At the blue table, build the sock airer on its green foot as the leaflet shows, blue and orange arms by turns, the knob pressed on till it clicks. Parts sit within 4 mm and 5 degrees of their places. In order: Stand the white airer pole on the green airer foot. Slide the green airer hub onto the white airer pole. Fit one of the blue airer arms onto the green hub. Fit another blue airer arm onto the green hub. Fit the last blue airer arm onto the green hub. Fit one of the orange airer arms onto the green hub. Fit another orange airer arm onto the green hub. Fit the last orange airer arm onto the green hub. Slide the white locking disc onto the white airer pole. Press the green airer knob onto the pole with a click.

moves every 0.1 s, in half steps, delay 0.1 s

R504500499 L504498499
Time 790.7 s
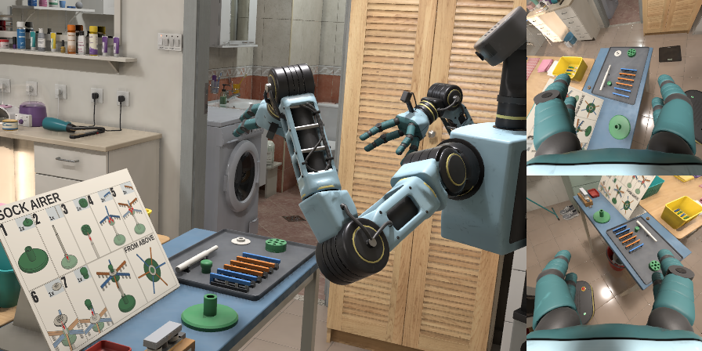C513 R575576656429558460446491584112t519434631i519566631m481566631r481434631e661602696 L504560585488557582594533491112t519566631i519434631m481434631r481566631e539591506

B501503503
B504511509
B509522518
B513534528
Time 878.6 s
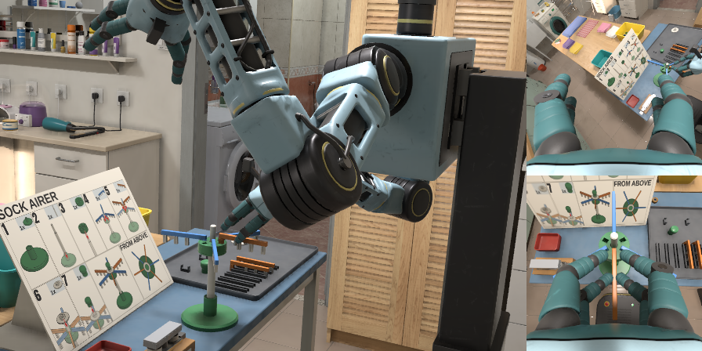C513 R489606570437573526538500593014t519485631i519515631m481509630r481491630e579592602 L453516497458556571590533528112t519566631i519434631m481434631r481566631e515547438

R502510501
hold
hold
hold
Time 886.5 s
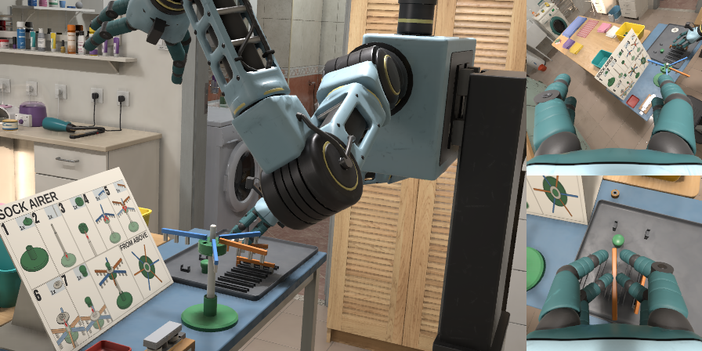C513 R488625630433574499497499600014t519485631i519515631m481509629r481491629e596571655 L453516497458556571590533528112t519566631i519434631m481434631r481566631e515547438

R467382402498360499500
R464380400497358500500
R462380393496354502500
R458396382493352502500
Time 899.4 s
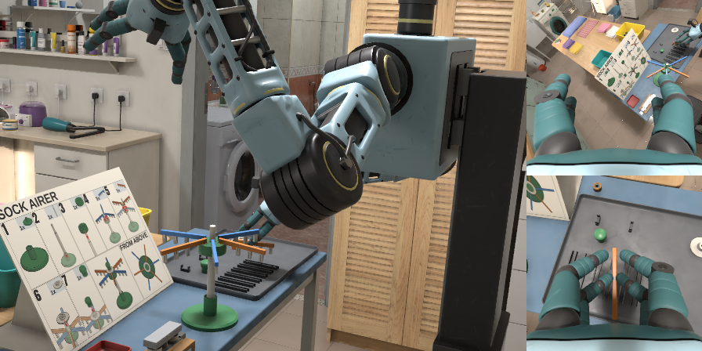C513 R492627638434575504505499600014t519485631i519515631m481509629r481491629e602572653 L453516497458556571590533528112t519566631i519434631m481434631r481566631e515547438

R463384385498368499500
R461382384497366500500
R458380382496364502500
R456382375496360502500
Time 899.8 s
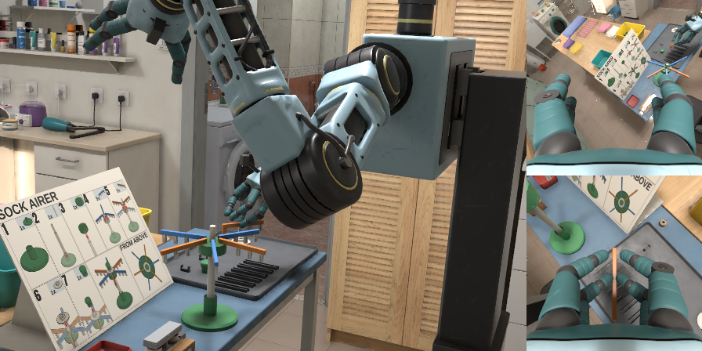C513 R486610620448577462441499580014t519485631i519515631m481509629r481491629e588562663 L453516497458557571590533528112t519566631i519434631m481434631r481566631e515547438

R453398366496358502500
R451420360496362502500
R454456365497376500500
R461486381497396500500
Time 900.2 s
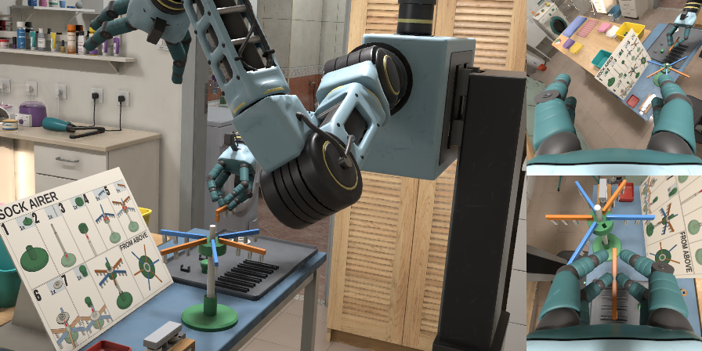C513 R479598599486576436402500521014t519485631i519515631m481509629r481491629e560564657 L453516497458557571590533528112t519566631i519434631m481434631r481566631e515547438

R474508418499430502500
R489516454
hold
R504508498500496500500
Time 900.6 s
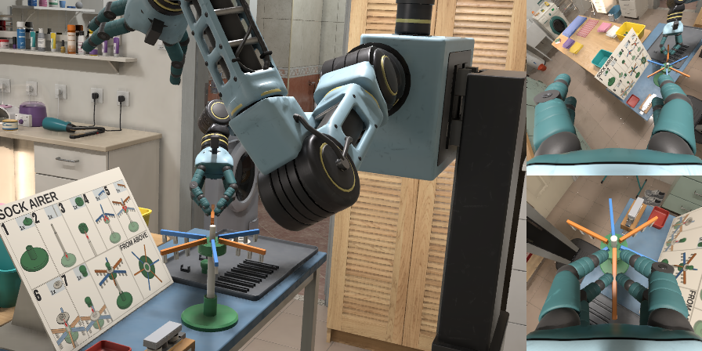C513 R476600589506575434400500491014t519485631i519515631m481509629r481491629e546563648 L453516497458557571590533528112t519566631i519434631m481434631r481566631e515547438

hold
hold
hold
hold
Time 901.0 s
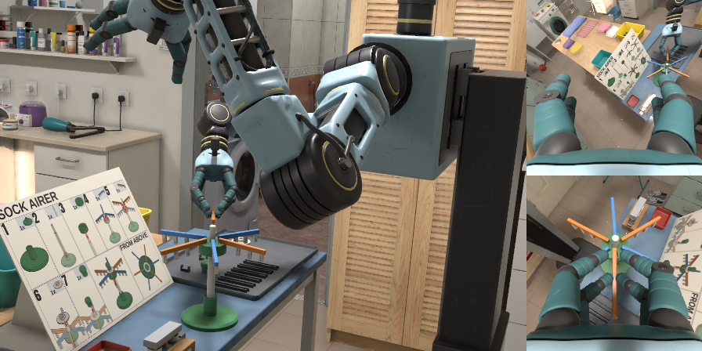C513 R476600589507575434400501491014t519485631i519515631m481509629r481491629e546563647 L453516497458557571590533528112t519566631i519434631m481434631r481566631e515547438

hold
hold
hold
hold
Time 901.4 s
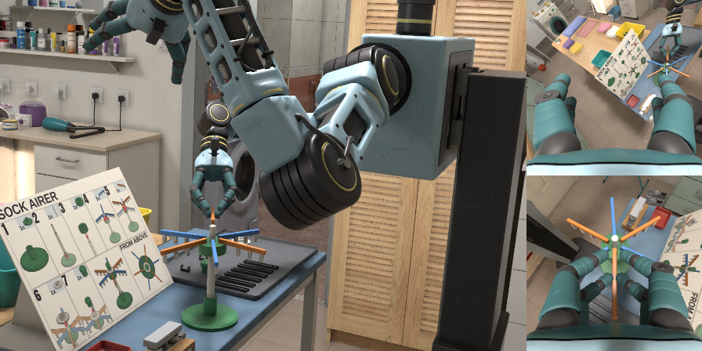C513 R476600589506575434400500491014t519485631i519515631m481509629r481491629e546563647 L453516497458556571590533528112t519566631i519434631m481434631r481566631e515547438

hold
R500502497500498500500
R500506494502494501500
R501512493500492503500
R500516494500492503500
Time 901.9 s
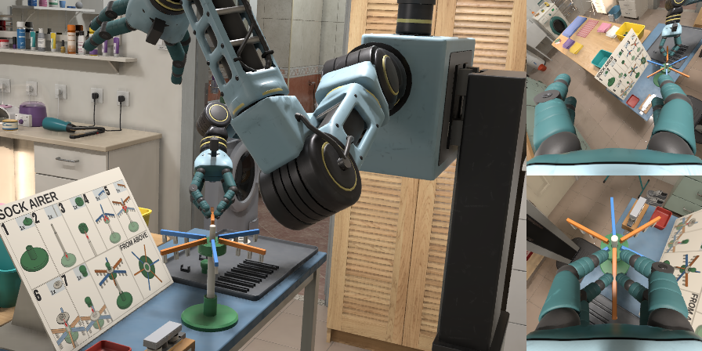C513 R476601588507575435401500489014t519485631i519515631m481509629r481491629e545563646 L453516497458557571590533528112t519566631i519434631m481434631r481566631e515547438

R501518496
R503520497500500500500
R506522500500506500500
R507524501500510500500
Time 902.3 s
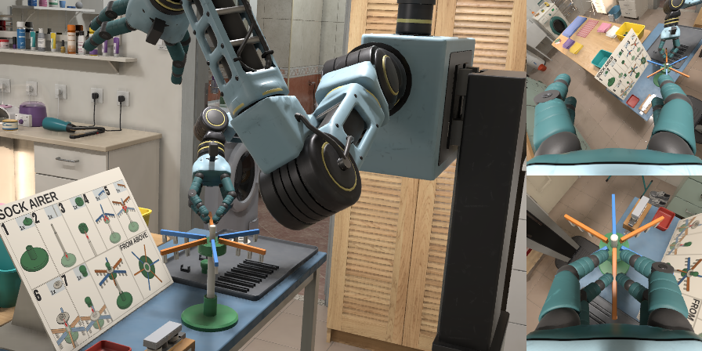C513 R475604587508575435401500487014t519485631i519515631m481509629r481491629e545564645 L453516497458557571590533528112t519566631i519434631m481434631r481566631e515547438

R509522502500510500500
R509516502500508500500
hold
R504504501
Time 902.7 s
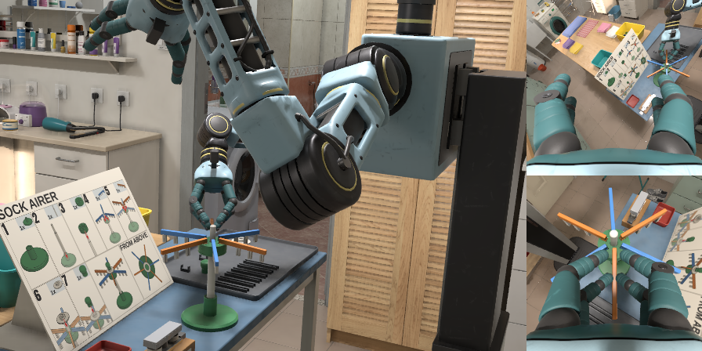C513 R476607587505575434400500492014t519485631i519515631m481509629r481491629e547566646 L453516497458556571590533528112t519566631i519434631m481434631r481566631e515547438

hold
hold
hold
Rm500491496r500509496
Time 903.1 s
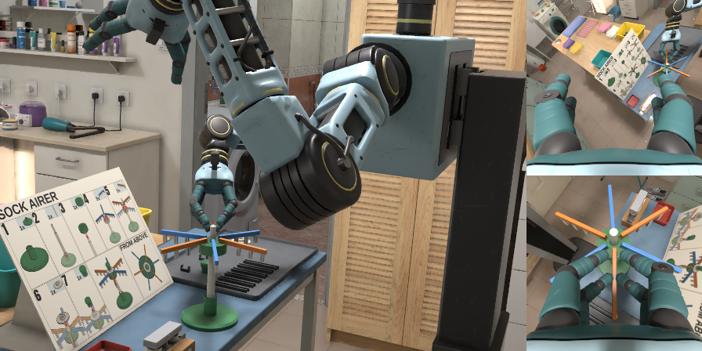C513 R476607587505575434400500492014t519485631i519515631m481509629r481491629e547566646 L453516497458557571590533528112t519566631i519434631m481434631r481566631e515547438

Rm500497499r500503499
Rt500499500i500501500m500501500r500499500
Rt500497500i500503500m500503500r500497500
hold
Ri500502500
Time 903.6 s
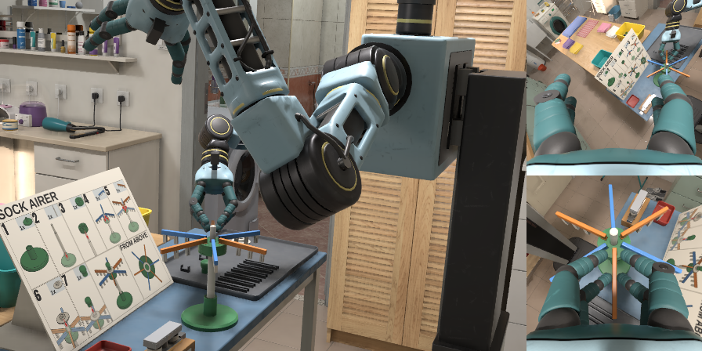C513 R476607587505575434400500492018t519483631i519517631m481512629r481489629e547566646 L453516497458556571590533528112t519566631i519434631m481434631r481566631e515547438

Rm500502500r500497500
R502492504m500504501r500496501
R502482507r500495501
R503462513m500504501r500496501
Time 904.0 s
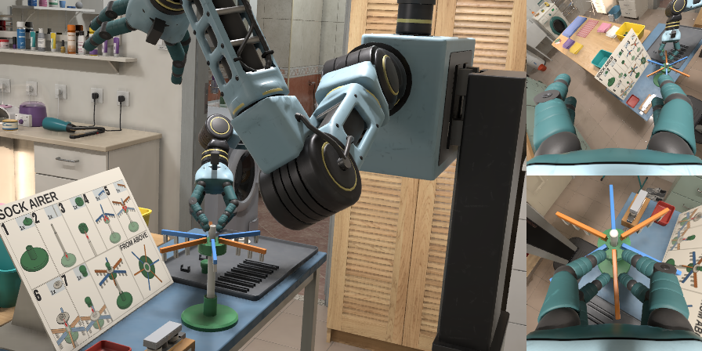C513 R476606588505575434400500492019t519482631i519518631m481515630r481485630e547565646 L453516497458556571590533528112t519566631i519434631m481434631r481566631e515547438

R501446517m500503501r500497501
R500432521m500502501
R500428521
R503440518
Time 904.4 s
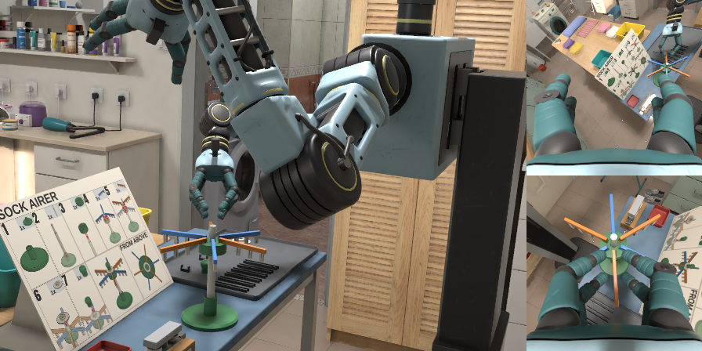C513 R476598590505575435400500493019t519482631i519518631m481518631r481483631e547563649 L453516497458556571590533528112t519566631i519434631m481434631r481566631e515547438

R503456515
R502472510
hold
hold
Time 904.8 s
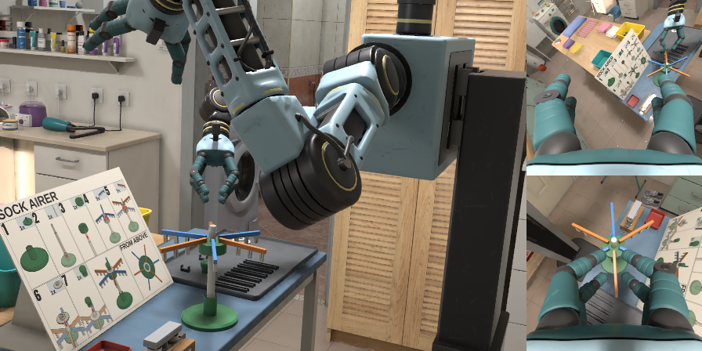C513 R476592592505575434400500493019t519482631i519518631m481518631r481482631e546561650 L453516497458556571590533528112t519566631i519434631m481434631r481566631e515547438

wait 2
Ri500501500m500501500r500499500
Rt500493502i500507502m500507502r500493502
Rt500477504i500523504m500523504r500477504
Rt500465502i500535502m500538502r500462502
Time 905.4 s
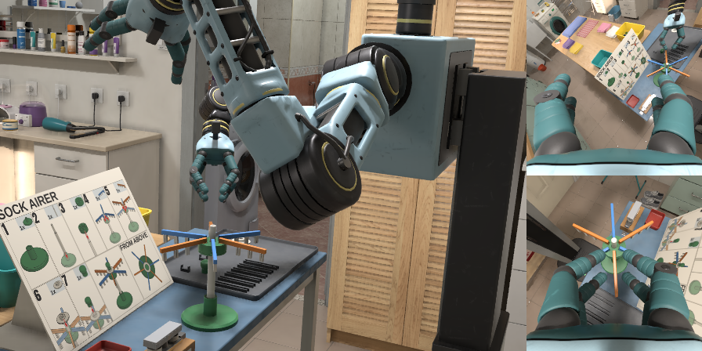C513 R476592592505575434400500492034t519474633i519524633m481525633r481476633e546561650 L453516497458556571590533528112t519566631i519434631m481434631r481566631e515547438

Rt500460498i500538499m500540499r500460499
Ri500531496m500530496r500470496
hold
Ri500509498
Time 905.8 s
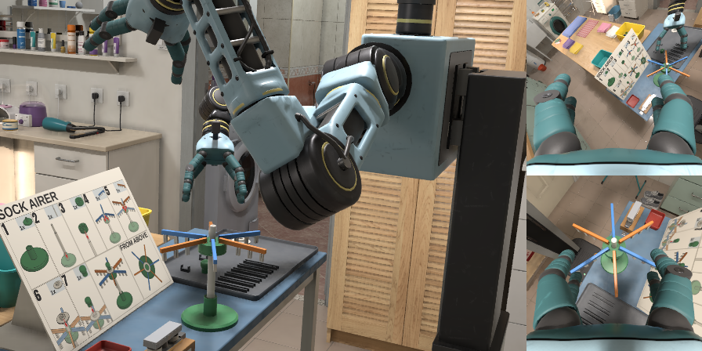C513 R476592592505575434400500492111t519436632i519563632m481563632r481437632e546561650 L453516497458556571590533528112t519566631i519434631m481434631r481566631e515547438

hold
R503500503t500505500i500494500m500494500r500506500
R504498511502500501500t500511500i500488500m500488500r500512500
R506498524504500501500t500511500m500488500r500512500
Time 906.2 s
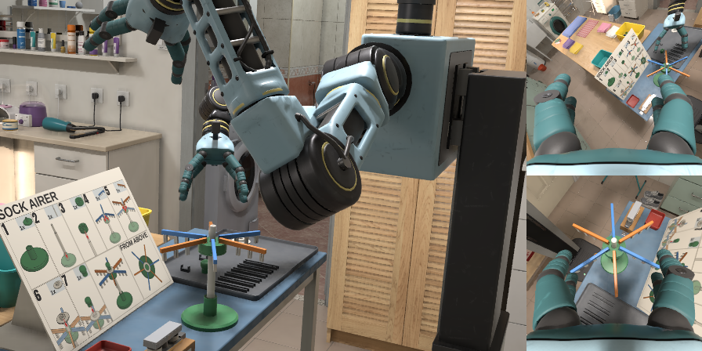C513 R476592592505575435400500492104t519440632i519560632m481560631r481440631e546561650 L453516497458556571590533528112t519566631i519434631m481434631r481566631e515547438

R510496547509500502500t500510499i500490499m500489499r500511499
R512496573513502500500t500510500i500490500m500489500r500511500
R515494607520502501500t500511497i500489498m500488495r500512495
R519492633526502501500t500511491i500488492m500488489r500513489
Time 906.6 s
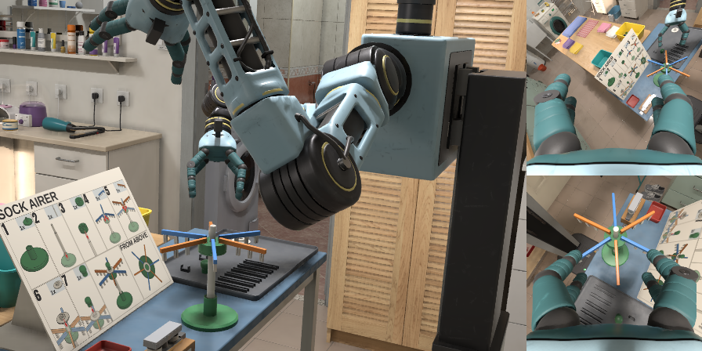C513 R477592602504579439400500493078t519453631i519548631m481546631r481454631e549559654 L453516497458556571590533528112t519566631i519434631m481434631r481566631e515547438

R522492651530502502500t500514485i500487487m500483483r500517483
R523494663533504501500t500515484i500484483m500485484r500514484
R523498668533504501500t500511488i500487486r500510489e535456545
R525502670533504501500t500502499i500494497m500496499r500504499
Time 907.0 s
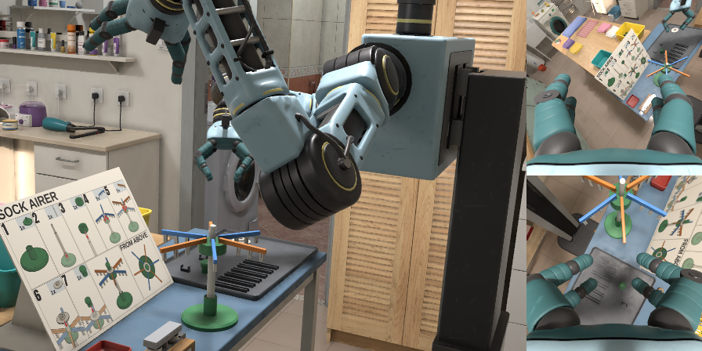C513 R480591626502588452400500495043t519471614i519530616m481529614r481471614e554553661 L453516497458556571590533528112t519566631i519434631m481434631r481566631e515547438

R524508671533504501500t500502497i500497496m500498497r500502497
R525514670534504500500t500504498i500495498m500494497r500506497
R523518668536502501500t500511494i500486493m500486492r500514492
R523522668536502501500t500501499i500498498m500498499r500502499
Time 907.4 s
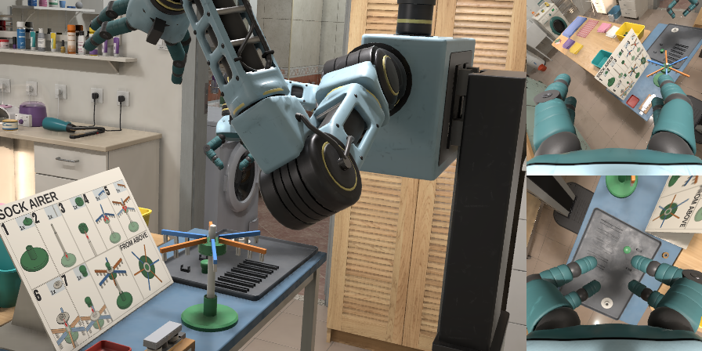C513 R483593652501595468400500497032t519476611i519524612m481523610r481477610e559548666 L453516497458556571590533528112t519566631i519434631m481434631r481566631e515547438

R523526668536502501500t500497500i500503499m500504501r500496501
R523530668536504501500
R524530658534504500500
R521528646531504500500
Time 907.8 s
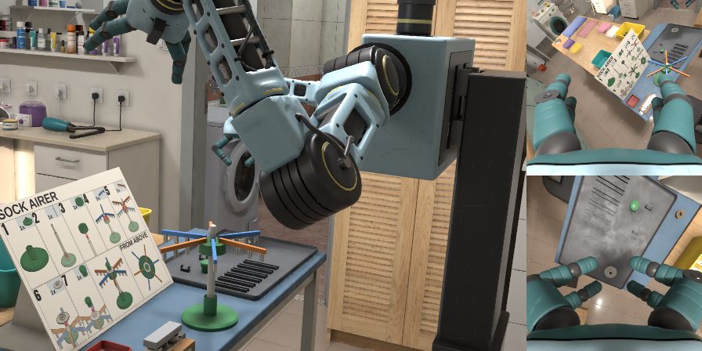C513 R486597678500599484400500498036t519473611i519526611m481526611r481474611e560545667 L453516497458556571590533528112t519566631i519434631m481434631r481566631e515547438

R518524625528502500500
R516520602523502501500m500501500r500499500
R511514574518502500500
R507508550
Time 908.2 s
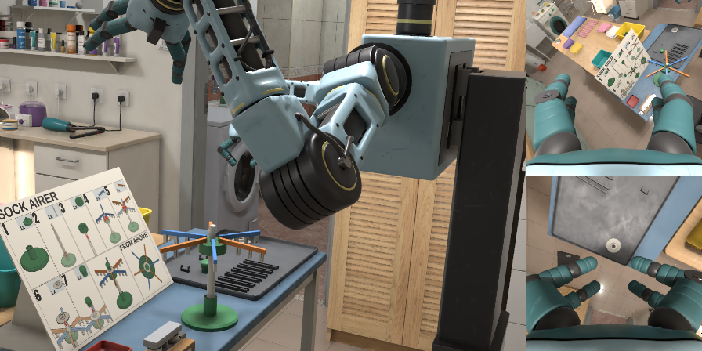C513 R488601696500600496400500499037t519473611i519527611m481527611r481473611e559544667 L453516497458557571590533528112t519566631i519434631m481434631r481566631e515547438

R505506528508500499500
hold
hold
R502498501502500501500
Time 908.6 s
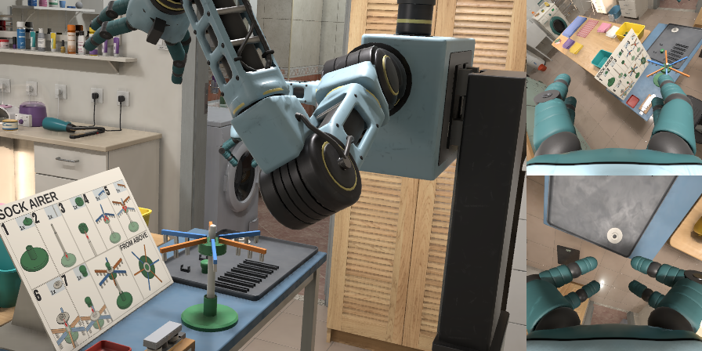C513 R489601699500600499400500499037t519473611i519527611m481527611r481473611e558543667 L453516497458557571590533528112t519566631i519434631m481434631r481566631e515547438

R503498500
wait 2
L503500500
R503506500 L503506500
R503516500e497510500 L503516500e500516500
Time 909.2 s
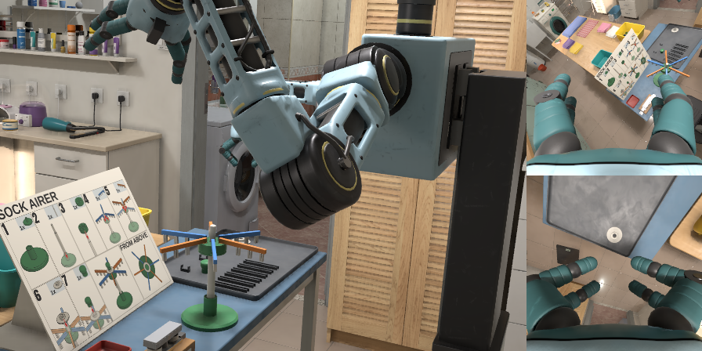C513 R489601700500600500400500500037t519473611i519527611m481527611r481473611e558543667 L453516497458557571590533528112t519566631i519434631m481434631r481566631e515547438

R503530500e497526500 L503530500e497530500
R503546500e499542502 L503546500e497546500
R501560498e497556500 L503560500e500558500
R501572498e497564497 L503572500e504570501
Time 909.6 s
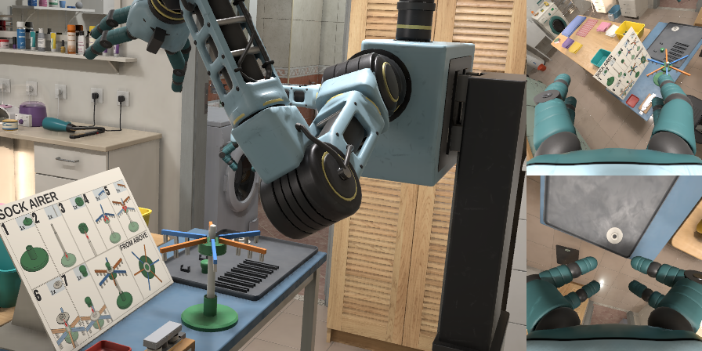C513 R489606700500600500400500499037t519473611i519527611m481527611r481473611e558549667 L453521497458557571590533527112t519566631i519434631m481434631r481566631e515553438

R503570500e497566497 L503570500e504568501
R503566500e497564497 L503564500e502564501
R503560500e497560497 L503560500e500558500
R503556500e498558499 L503556500e498556499
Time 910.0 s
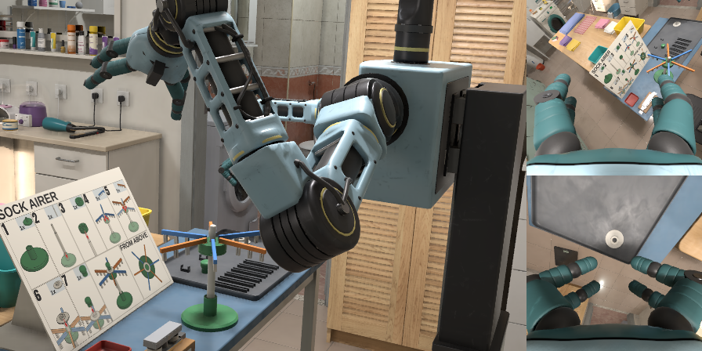C513 R489617700500600500400500500037t519473611i519527611m481527611r481473611e558558667 L453531497458556571590533528112t519566631i519434631m481434631r481566631e516564438

R501558498e498560499 L503560500e500558500
R501558498e498560499 L503560500e500560500
R501560498e497560497 L503560500e500560500
R503556500e498558499 L503554500e497556500
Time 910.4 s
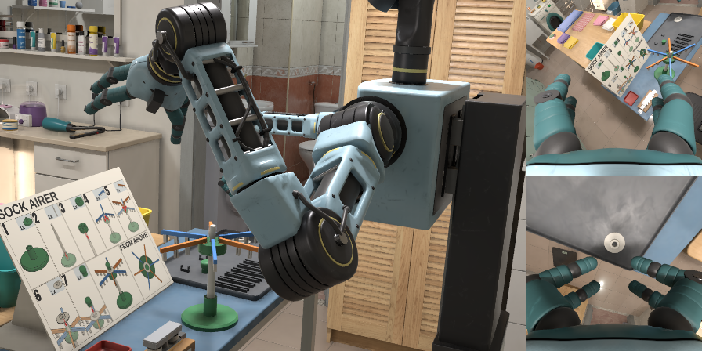C513 R489627700500600500400500500037t519473611i519527611m481527611r481473611e558568667 L453541497458556571590533528112t519566631i519434631m481434631r481566631e516573438

R503556500e498558499 L504556498e498556499
R503556500e498560499 L504556498e498556499
R503558500e498560499 L501558498e500558500
R503556500e498558499 L501556498e500556500
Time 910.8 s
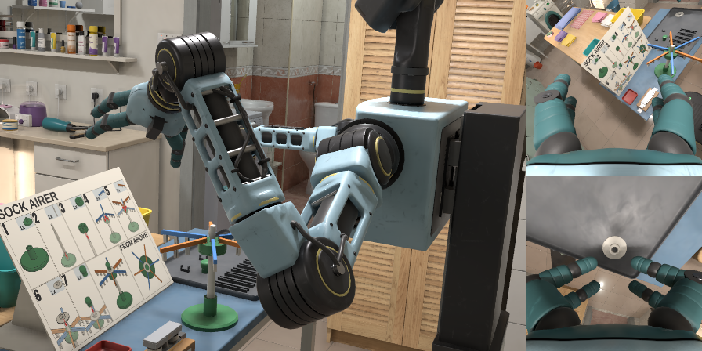C513 R489636700500600500400500500037t519473611i519527611m481527611r481473611e558577667 L453550497458557571590533528112t519566631i519434631m481434631r481566631e516582438

R501554498e498556499 L501554498e498554499
R501548498e499554502 L503548500e496550499
R501538498e499548502 L503538500e494542498
R503524500 L503524500
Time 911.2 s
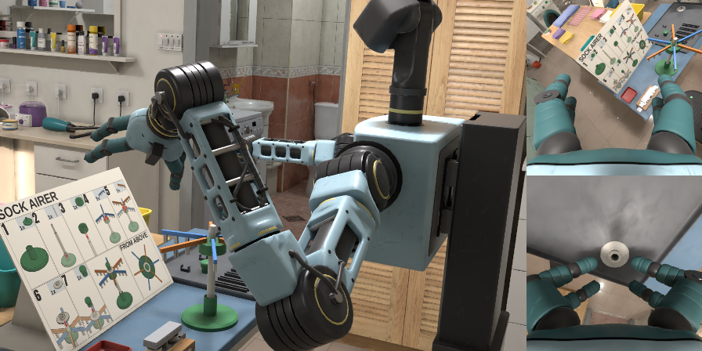C513 R489644699500600500400500500037t519473611i519527611m481527611r481473611e558585667 L453558497458557571590533528112t519566631i519434631m481434631r481566631e515590438

hold
hold
hold
hold
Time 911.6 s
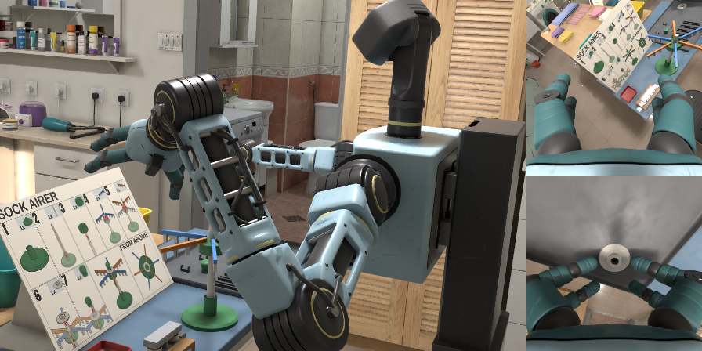C513 R489646700500600500400500500037t519473611i519527611m481527611r481473611e558587667 L453560497458557571590533528112t519566631i519434631m481434631r481566631e515592438

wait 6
R501500498
hold
hold
R501508498500504500500
R500518500500510500500
R502534501502514501500
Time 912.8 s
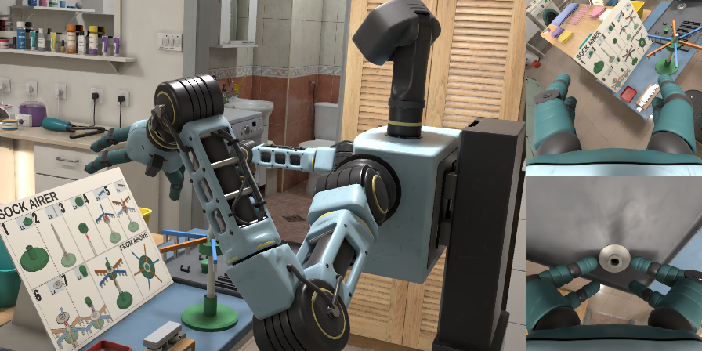C513 R489647699500600500400500500037t519473611i519527611m481527611r481473611e558588667 L453560497458557571590533528112t519566631i519434631m481434631r481566631e515592438

R500542503502516501500
R500546503
R502542501
R503532500
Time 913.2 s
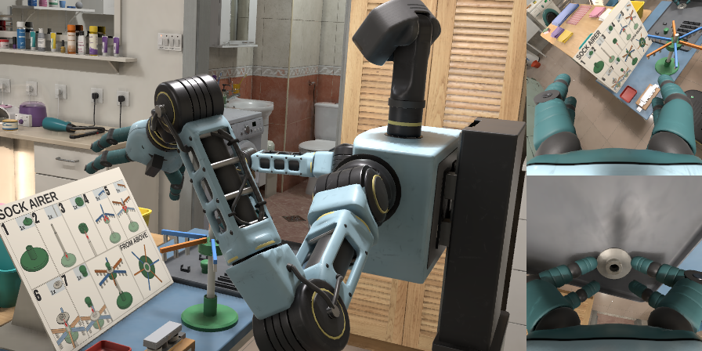C513 R488653700500600500400500508037t519473611i519527611m481527611r481473611e557590665 L453560497458557571590533528112t519566631i519434631m481434631r481566631e515592438

R501522498
hold
hold
hold
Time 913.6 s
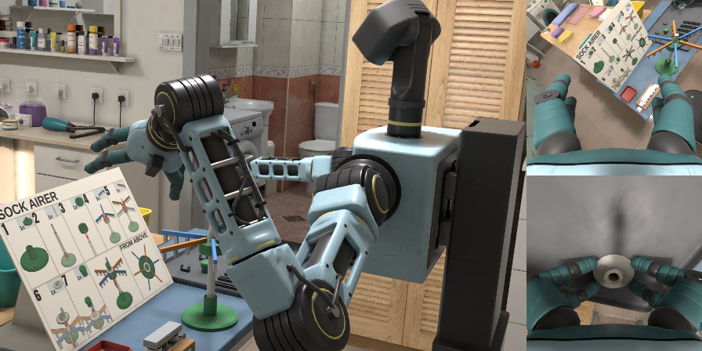C513 R488657700500600500400500508037t519473611i519527611m481527611r481473611e556591665 L453560497458557571590533528112t519566631i519434631m481434631r481566631e515592438

hold
R503502500t500503498i500497498m500497498r500503498
hold
R503502500t500504498m500497498r500503498
R503502500t500505499i500501500m500496499r500499500
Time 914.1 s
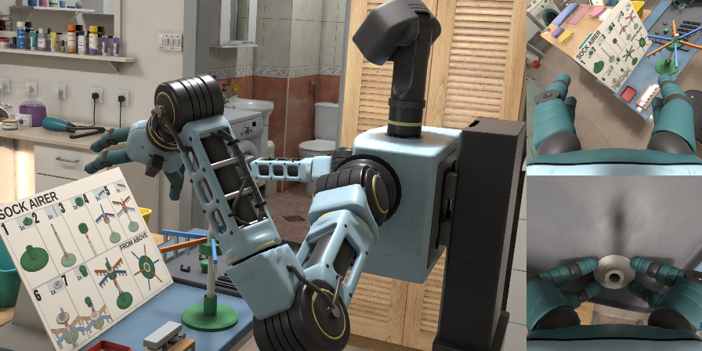C513 R488657700500600500400500508033t519476609i519525610m481525610r481475610e556591665 L453560497458557571590533528112t519566631i519434631m481434631r481566631e515592438

Rt500505500m500495500
R503504500t500501499i500498499m500498499r500502499
Rt500502498i500494498m500495497r500506498
hold
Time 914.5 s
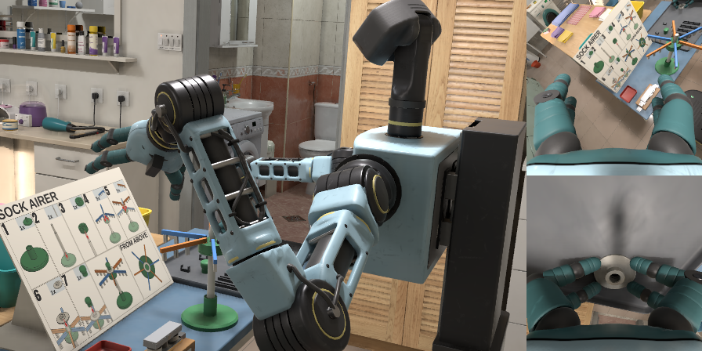C513 R488657700500600500400500508031t519477609i519525609m481524610r481475609e556591665 L453560497458556571590533528112t519566631i519434631m481434631r481566631e515592438

Rt500503498i500495498m500495497
hold
R503504500
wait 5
R503500500 L502496501
R503492500e496492499 L502488501e498488499
R503478500e496478499 L503474503e498476499
R503462500e494460498 L504458501e500460500
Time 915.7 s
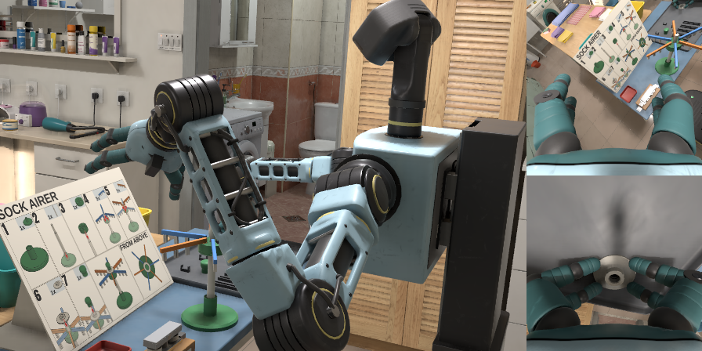C513 R488657700500600500400500508031t519477609i519524609m481524609r481476609e556590665 L453560497458557571590533528112t519566631i519434631m481434631r481566631e515590438

R503444500e496446499 L506444500e500446500
R503430500e497436500 L504432498e496434499
R501426498e497434500 L503426500e494430498
R501426498e497434500 L503426500e494428498
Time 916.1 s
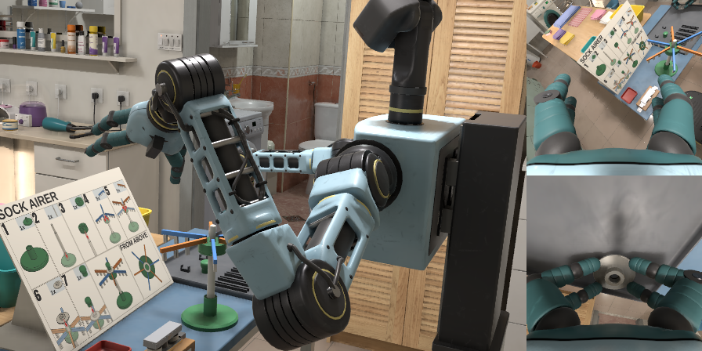C513 R489648700500600500400500508031t519477609i519524609m481524609r481476609e556581665 L453551497458557571590533528112t519566631i519434631m481434631r481566631e514581438

R501432498e497436500 L503432500e498432499
R503436500e496438499 L503436500e500436500
R503438500e496438499 L503438500e500438500
R503438500e496438499 L503438500e500438500
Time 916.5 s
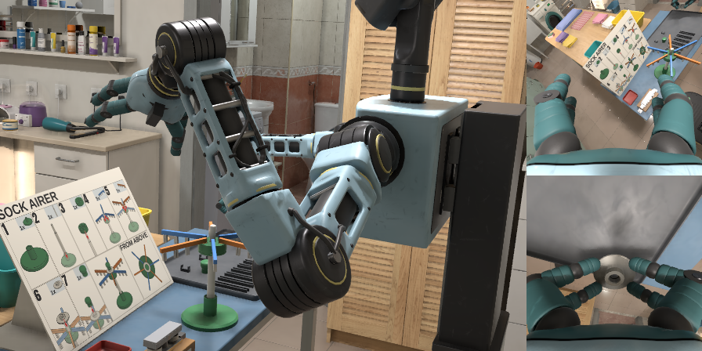C513 R488638700500600500400500508031t519477609i519524609m481524609r481476609e556572665 L453540497458557571590533527112t519566631i519434631m481434631r481566631e514571438

R503436500e496438499 L501436498e498436499
R503436500e496438499 L501438498e500438500
R503436500e496438499 L503438500e500438500
R503438500e496438499 L503440500e500438500
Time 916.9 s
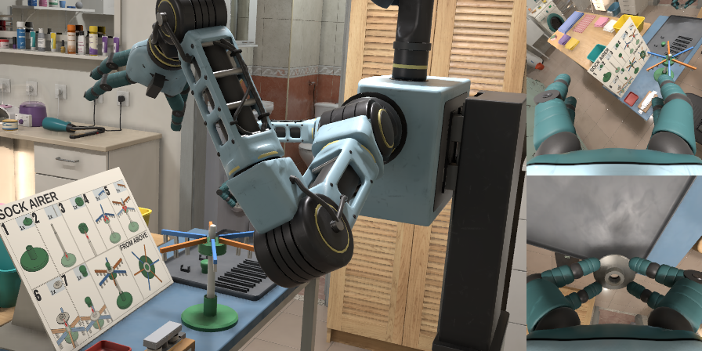C513 R488628700500600500400500508031t519477609i519524609m481524609r481476609e556562665 L453531497458557571590533527112t519566631i519434631m481434631r481566631e514562438

R501438498e496438499 L503438500e500438500
R501440498e496440499 L503440500e500438500
R503442500e494442498 L503442500e500442500
R503450500e494444495 L503450500e504448501
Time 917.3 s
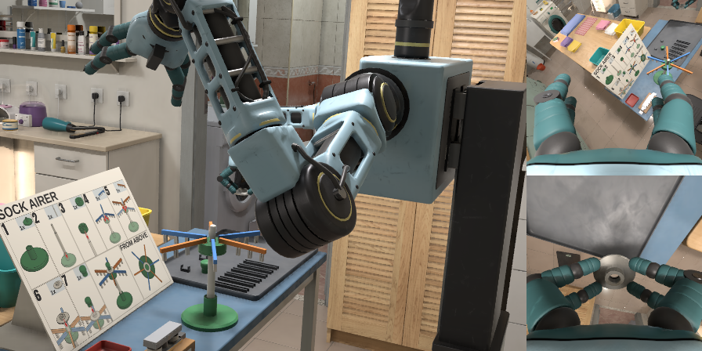C513 R488619700500600500400500508031t519477609i519524609m481524609r481476609e556553665 L453522497458557571590533527112t519566631i519434631m481434631r481566631e514552438

R503462500e494454495 L503462500e504460501
hold
hold
hold
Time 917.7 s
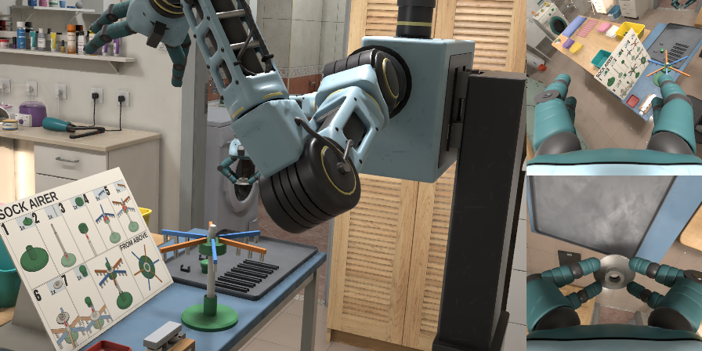C513 R488613700500600500400500508031t519477609i519524609m481524609r481476609e556547665 L453516497458556571590533528112t519566631i519434631m481434631r481566631e515548438

L503496500
hold
hold
R502496488
R502494476
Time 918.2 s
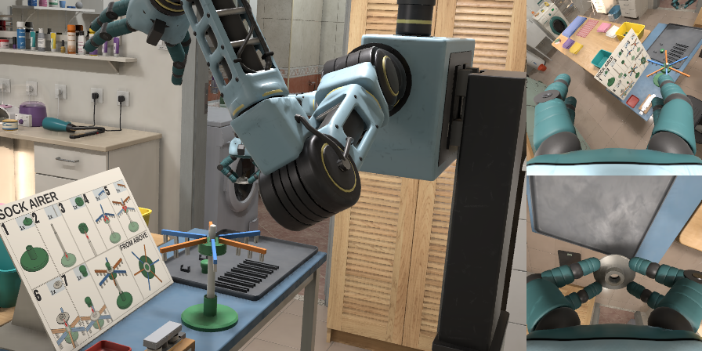C513 R488613700500600500400500508031t519477609i519524609m481524609r481476609e556547665 L453516497458557571590533528112t519566631i519434631m481434631r481566631e515548438

R499490452
R496486426500498500500
R492480394
R491476367
